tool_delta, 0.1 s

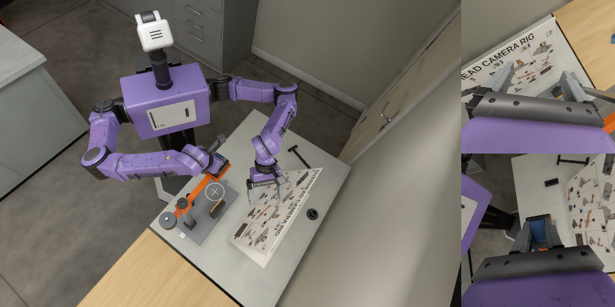R -2 795 407, 35 82 46, 80 -1 -60, 29. L 166 824 273, 11 84 -52, -98 1 -20, 94. Base. Camera 1166, 5 88 47, 100 -5 0

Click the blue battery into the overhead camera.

R496500505500500500471 L500500500 B500500500
